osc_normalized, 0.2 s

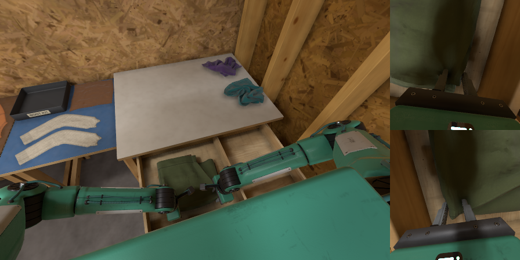R 330 -191 40, 7 13 -99, 100 1 7, 35. L 329 -4 43, 6 -15 -99, -100 0 -6, 35. Base. Head -17 53. Camera 125 -23 861, 58 -18 -80, -30 -96 0

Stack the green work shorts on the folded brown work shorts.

[-0.009, -0.001, 0.011, -0.002, 0.014, 0.000, 0.35, -0.008, 0.000, 0.012, -0.002, 0.014, -0.001, 0.36, 0.000, 0.000, 0.000, 0.000, 0.000]
